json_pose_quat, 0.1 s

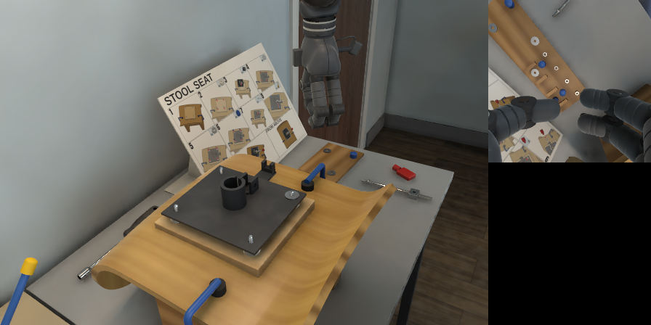R 254 -817 220, -1 1 -100, 12 99 1, 19, tips 0 -22 158, 15 20 160, -15 20 160. Base. Camera 601 -107 625, -21 -81 -54, -95 29 -7
{"arm": {"position": [0.254, -0.817, 0.220], "rotation": [0.003, -0.062, -0.998, -0.003], "gripper": 0.019, "thumb": [0.000, -0.022, 0.158], "index": [0.015, 0.020, 0.160], "middle": [-0.015, 0.020, 0.160]}, "base": [0.000, 0.000, 0.000]}

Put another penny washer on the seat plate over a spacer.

{"arm": {"position": [0.227, -0.857, 0.195], "rotation": [0.002, -0.062, -0.998, 0.000], "thumb": [0.000, -0.021, 0.158]}}
